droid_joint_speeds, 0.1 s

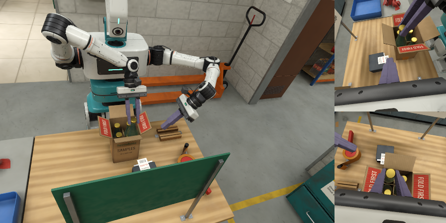R joints 140 2 -113 116 -80 63 109, 400 25 1081, 50 -1 -87, -3 -100 0, 30. L joints 100 58 -93 97 -51 72 -57, 469 156 1090, -2 -64 -77, -100 3 0, 0. Torso joints 400. Base. Camera 1048 -168 1793, -65 36 -67, 34 93 17

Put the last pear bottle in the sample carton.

[-0.13, -0.30, -0.36, 0.15, -0.41, -0.37, 0.52, 1.00, 0.00, 0.01, 0.00, 0.01, 0.00, -0.01, 0.00, 1.00, 0.003, 0.000, 0.000, 0.00]
